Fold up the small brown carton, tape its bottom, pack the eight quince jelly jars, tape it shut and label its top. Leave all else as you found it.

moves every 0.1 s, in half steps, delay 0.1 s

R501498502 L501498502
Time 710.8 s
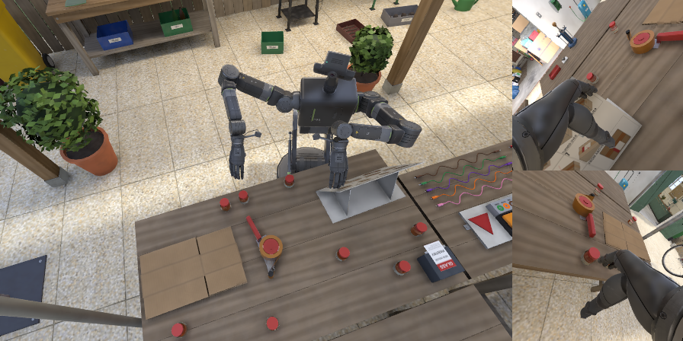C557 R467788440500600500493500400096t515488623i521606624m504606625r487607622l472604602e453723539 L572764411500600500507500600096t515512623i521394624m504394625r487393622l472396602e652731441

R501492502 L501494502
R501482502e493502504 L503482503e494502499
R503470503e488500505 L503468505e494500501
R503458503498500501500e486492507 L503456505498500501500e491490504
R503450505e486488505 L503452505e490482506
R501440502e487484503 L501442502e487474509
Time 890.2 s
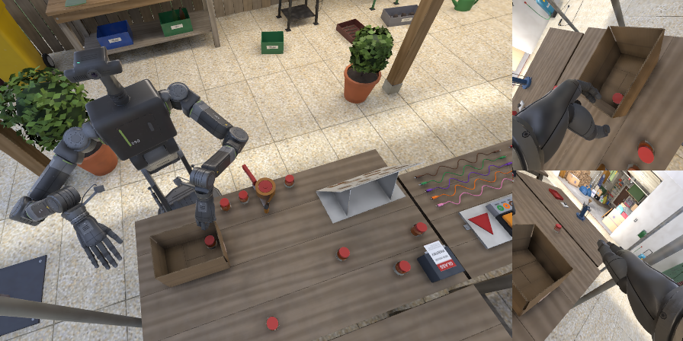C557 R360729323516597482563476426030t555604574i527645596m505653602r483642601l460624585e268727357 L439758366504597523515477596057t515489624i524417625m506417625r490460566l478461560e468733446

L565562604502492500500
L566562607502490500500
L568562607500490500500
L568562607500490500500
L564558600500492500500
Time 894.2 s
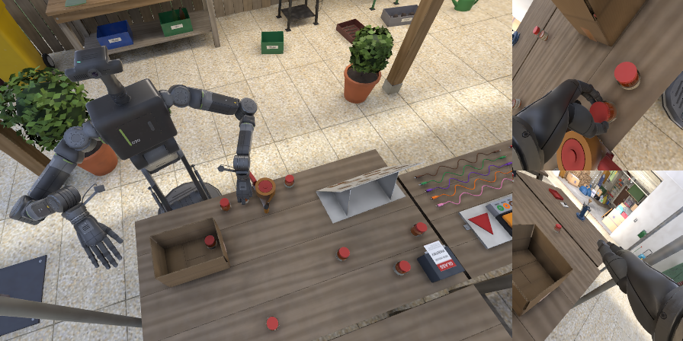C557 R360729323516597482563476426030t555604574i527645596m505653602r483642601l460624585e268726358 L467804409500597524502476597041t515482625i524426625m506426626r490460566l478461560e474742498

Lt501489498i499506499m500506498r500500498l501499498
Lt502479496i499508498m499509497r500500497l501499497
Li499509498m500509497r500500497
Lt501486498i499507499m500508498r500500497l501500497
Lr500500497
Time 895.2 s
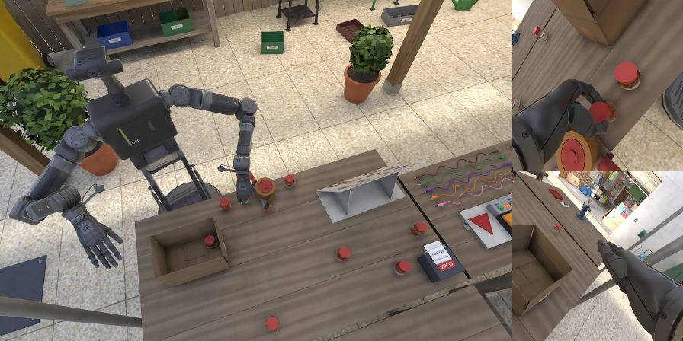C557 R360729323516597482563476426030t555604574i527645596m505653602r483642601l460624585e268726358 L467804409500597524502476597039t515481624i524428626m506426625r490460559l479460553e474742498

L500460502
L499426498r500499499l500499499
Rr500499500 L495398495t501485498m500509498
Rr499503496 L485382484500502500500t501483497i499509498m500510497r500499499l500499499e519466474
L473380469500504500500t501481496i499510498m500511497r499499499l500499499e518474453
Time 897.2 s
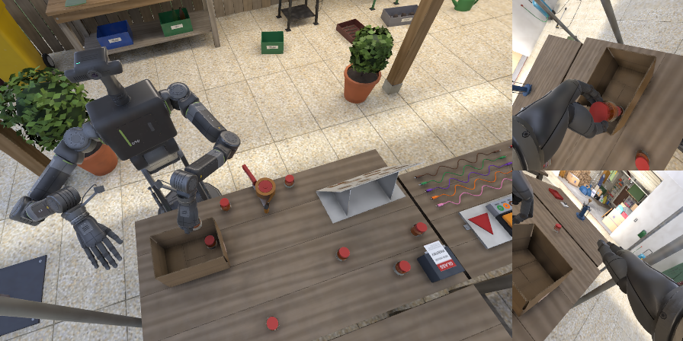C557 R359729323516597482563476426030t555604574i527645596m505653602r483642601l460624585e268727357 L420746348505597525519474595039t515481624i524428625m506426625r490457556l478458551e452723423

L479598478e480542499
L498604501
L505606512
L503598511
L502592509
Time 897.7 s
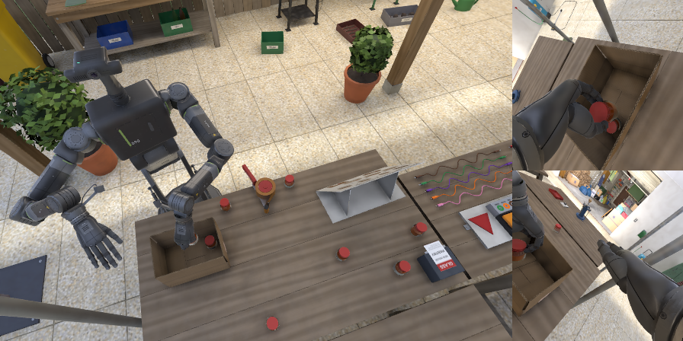C557 R360729323516597482563476426030t555604574i527645596m505653602r483642601l460624585e268727357 L415770344505597524522475594039t515481624i524428625m507426625r490457556l478458551e449735426

L502580507
L501574506
L503568505
L501564504
L501556502
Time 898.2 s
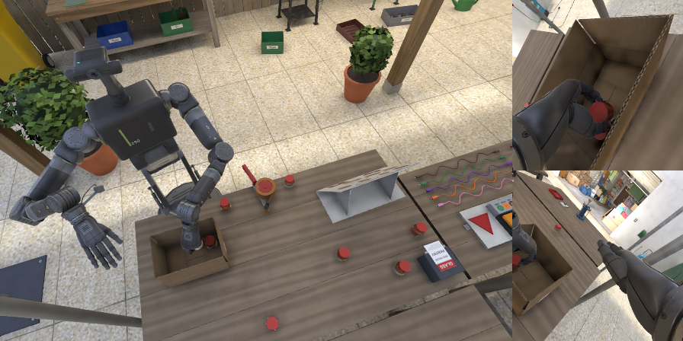C557 R359729323516597482563476426030t555604574i527645596m505653602r483642601l460624585e268727357 L416790344505597524522476595039t515481624i524428625m507426625r490457556l478458551e447744429

L500548502
L500538502
L500528502
L500518502
hold
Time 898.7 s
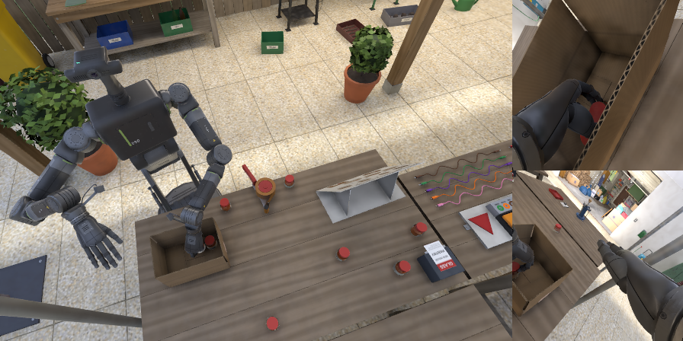C557 R359729323516597482563476426030t555604574i527645596m505653602r483642601l460624585e268727357 L416801344505597524522476595039t515481624i524428625m507426625r490457556l478458551e444747430

hold
hold
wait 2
L503496505
hold
hold
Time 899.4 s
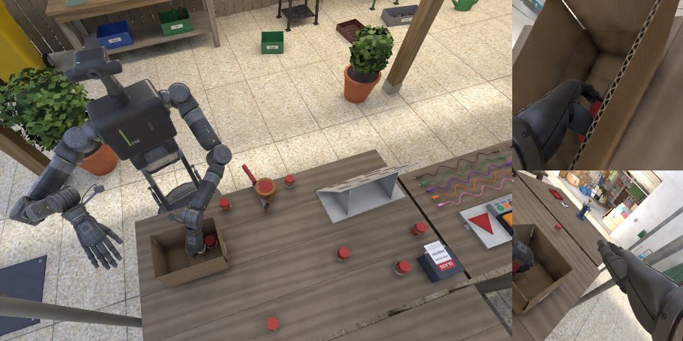C557 R359729323516597482563476426030t555604574i527645596m505653602r483642601l460624585e268727357 L416802345505597524521476595039t515481624i524428625m507426625r490457556l478458551e444748430

hold
L501498502t501485497i499507498m499509497
Lt500495499i500502499m500503499
Lt500501500i500499500m500499500
Lt500501500i500499500m500498500
L500498502t500501500i500498500m500498500
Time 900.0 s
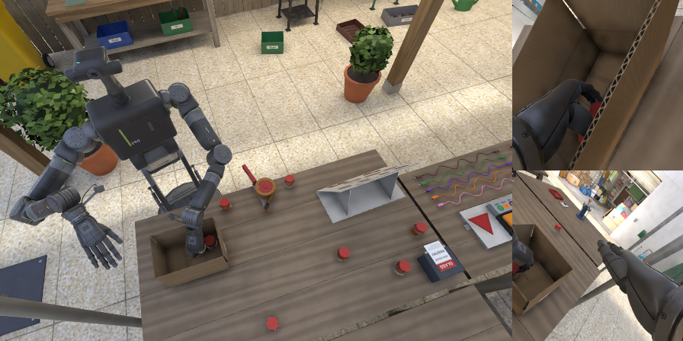C557 R359729323516597482563476426030t555604574i527645596m505653602r483642601l460624585e268727357 L416802345505597524522476595042t515483624i525427625m506425625r490457556l478458551e444748430

Lt500502500i500498500m500498500
Lt500505500i500493500m500495500r500501501l500501501
Lt500506500i499491500m500494500r500500503
Lt500503500i499493500m500496500r500502506l501502505
Li499498500r500501503l501501504
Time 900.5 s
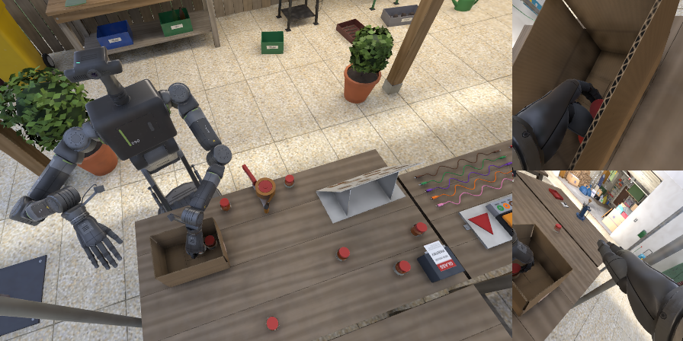C557 R359729323516597482563476426030t555604574i527645596m505653602r483642601l460624585e268727357 L416802344505597524522476595056t515488624i524417625m506418625r490458559l478460553e444748430

Lr500503504l501502504
Li500501500r500502504l501501503
hold
Ll500500502
Rr500499500 Lr500499501
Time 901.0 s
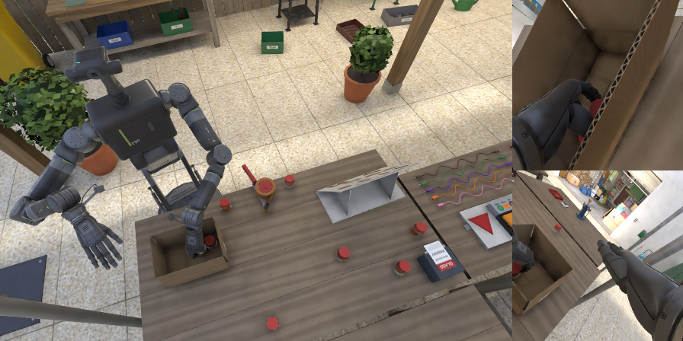C557 R359729323516597482563476426030t555604574i527645596m505653602r483642601l460624585e268727357 L416802344505597524522476595055t515488624i524418625m506418625r490461565l479461558e444748430

Rr500503496 Lr500499501l500500501
L501484502t500501500i500499500m500499500l500500501
L501460502r500500501e512480495
L501430502e518468492
L500404502
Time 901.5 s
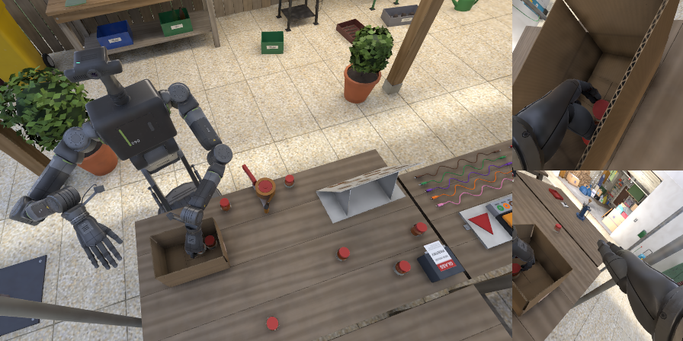C557 R359729323516597482563476426030t555604574i527645596m505653602r483642601l460624585e268726357 L416795344505597524522476595057t515489624i524417625m506418625r490460566l478461559e446744429

L500384500
L498372500
L499372498
L498368493
L503372503
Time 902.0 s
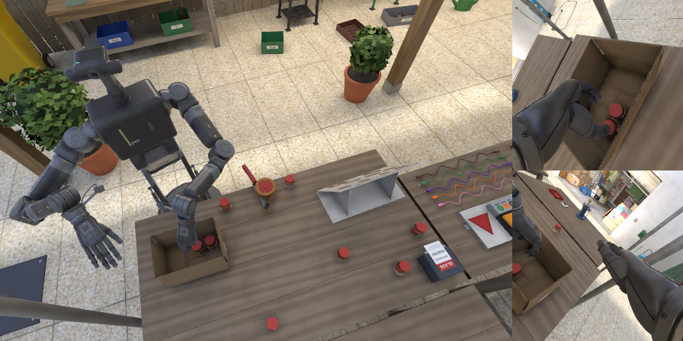C557 R359729323516597482563476426030t555604574i527645596m505653602r483642601l460624585e268726358 L415766343505597523522476595057t515489624i524417625m506417625r490460566l478461559e449732424

L513376522
L527396550500502500500e539454516
L542424580
L553460604
L558490615502502500500
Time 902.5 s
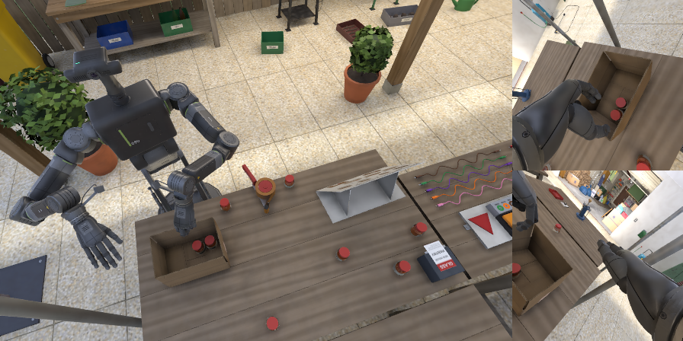C557 R359729323516597482563476426030t555604574i527645596m505653602r483642601l460624585e268727357 L422743356506597523522477595057t515489624i524417625m506417625r490460566l478461559e460723431

L557522613502504500500
L551552603
L546578591502502500500
L540594580502502500500
L538602573
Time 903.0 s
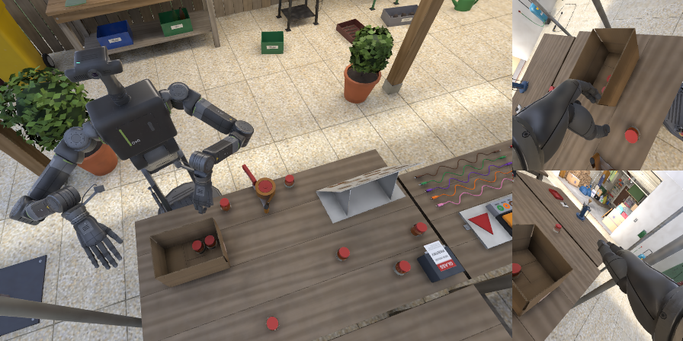C557 R359729323516597482563476426030t555604574i527645596m505653602r483642601l460624585e268727358 L435757380506597523524476594057t515489624i524417625m506417625r490460566l478461559e472734455

Rr500499500 L534604570500502500500
Rr499503496 L531596565500502500500
L529584559
L523566547
L516550535
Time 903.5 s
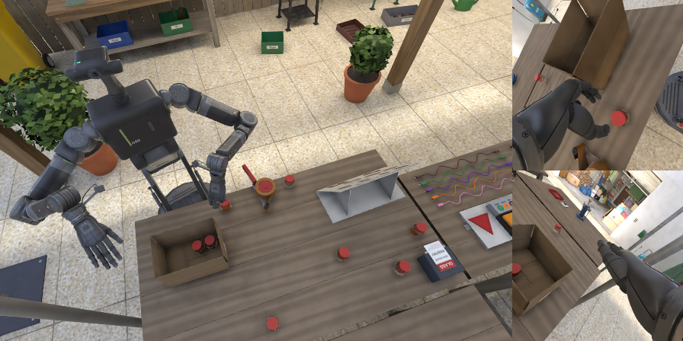C557 R360729323516597482563476426030t555604574i527645596m505653602r482642602l460624585e268727358 L442779395506597523525476594057t515489624i524417625m506417625r490460566l478461559e474742477

Rr500503496 L509532523500502500500
hold
hold
L500498502
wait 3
L499514504t500505500i500496500m500495500
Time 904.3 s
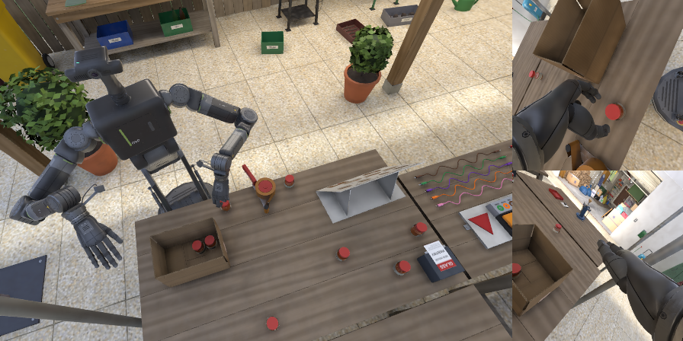C557 R360729323516597482563476426030t555604574i527645596m505653602r483642601l460624585e268727357 L444784398506597523526476593057t515489624i524417625m506417625r490460566l478461559e474743481

L499532504
L498554508
L499562506m500499500
L499566506
L499558504
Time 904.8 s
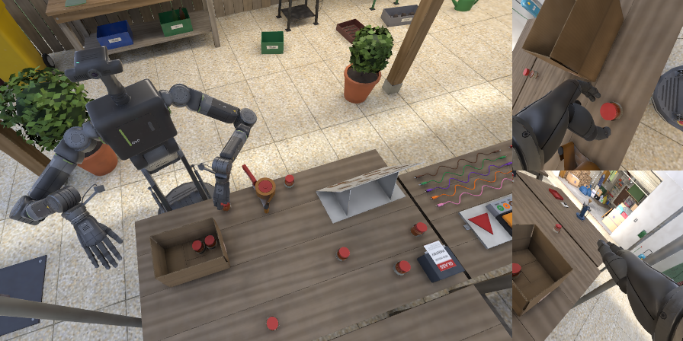C557 R360729323516597482563476426030t555604574i527645596m505653602r483642601l460624585e268727357 L443794399506597524526476593066t515494624i524413625m506413625r490460566l478461559e472747483

L499546504
L500534502e497506503
L500516500
hold
hold
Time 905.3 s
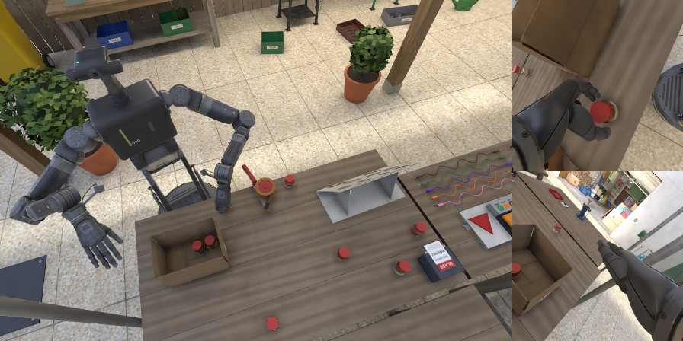C557 R360729323516597482563476426030t555604574i527645596m505653602r483642601l460624585e268727357 L443804399506597524526476593066t515494624i524413625m506413625r490460566l478461559e471749484

L500498502
hold
hold
hold
L498498500
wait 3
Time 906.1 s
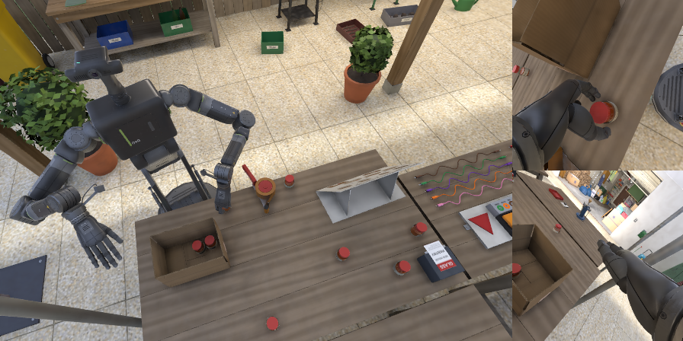C557 R360729323516597482563476426030t555604574i527645596m505653602r483642601l460624585e268727357 L443804399506597523526476593066t515494624i524413625m506413625r490460566l478461559e471749484

Lt500494500i500506500m500506500
Lt500488500i500511500m500511500
Lt500488500i500512500m500512500
Lt500489500i500512500m500512500
Lt500495500i500505500m500505500
Lt500502500i500501500m500501500
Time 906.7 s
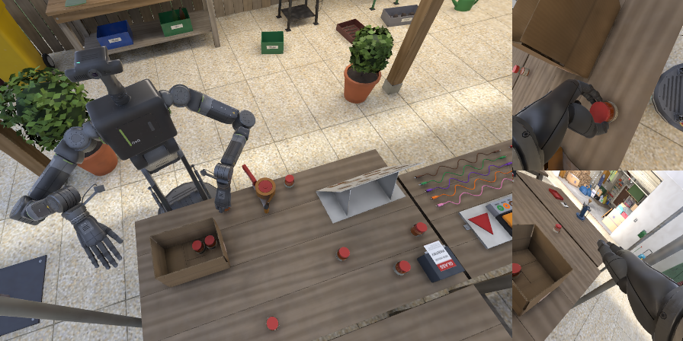C557 R360729323516597482563476426030t555604574i527645596m505653602r483642601l460624585e268727357 L443804398506597523526476593041t515483625i524427626m506426626r490460566l478461559e471749484

Lt501494499i499503499m500504498r500500499
Lt501485497i499507498m500508497r500500497l501499498
Lt502479496i499509498m500510497l501499497
Lr500500497
Lt501480496i499510498m499511497r500500497l501500498
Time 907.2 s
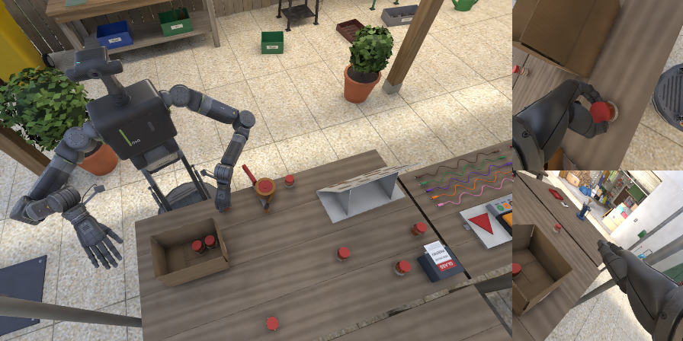C557 R360729323516597482563476426030t555604574i527645596m505653602r483642601l460624585e268727357 L443804399506597523526476593039t515482624i524428625m507426625r490460563l479461557e471749484

Lm499512497r500500497l500500498
Lr500500497l500500498
hold
Lm500511497r500499497l500499498
L500494502
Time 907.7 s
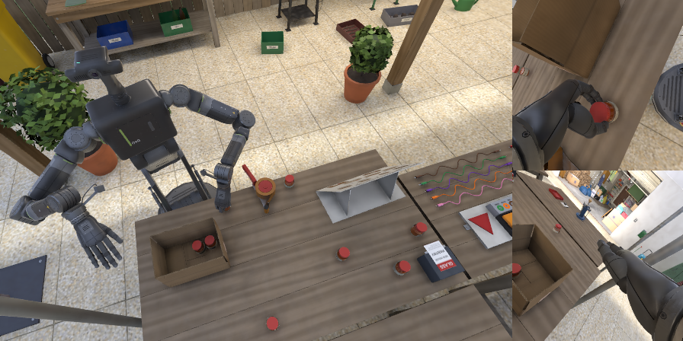C557 R360729323516597482563476426030t555604574i527645596m505653602r483642601l460624585e268727357 L443804399506597523526476593039t515482624i524429625m506427625r490460559l479460554e471749484

L500472502
L500444500r500499498l500499498
L499410498
L494388492
L483376475r499498499
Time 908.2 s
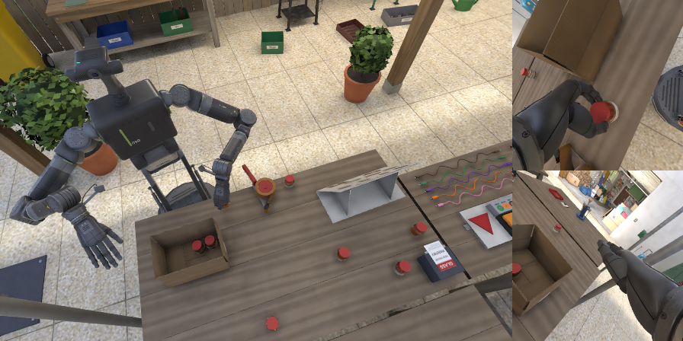C557 R360729323516597482563476426030t555604574i527645596m505653602r483642601l460624585e268727357 L443789398507597523526476594039t515482624i524428625m506427626r490459556l478459551e474744482

L471374458500498500500
L459382441
Rr500499500 L453392431
Rr500503496 L451394424500498500500
L450398426
